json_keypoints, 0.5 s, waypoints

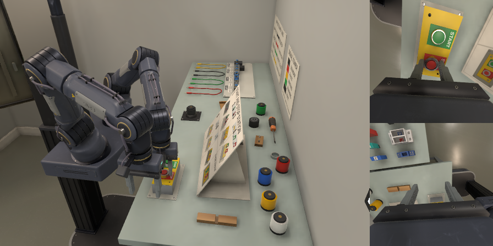R 422 -461 200, -1 0 -100, -100 1 1, 67. L 407 -237 72, 0 0 -100, 99 17 0, 36. Base. Camera 669 -996 769, -19 83 -52, 98 20 -4
{"right": {"points": [423.0, -461.1, 320.0, 465.5, -461.8, 199.6, 378.5, -461.0, 200.3]}, "left": {"points": [406.4, -237.2, 192.2, 434.5, -232.5, 72.3, 379.0, -242.0, 72.1]}, "base": [0.0, 0.0, 0.000]}

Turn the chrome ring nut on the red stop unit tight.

{"right": {"points": [423.1, -460.9, 319.8, 465.6, -461.6, 199.4, 378.6, -460.9, 200.2]}, "left": {"points": [406.4, -237.0, 191.4, 413.3, -245.2, 71.4, 401.2, -229.0, 71.3]}}
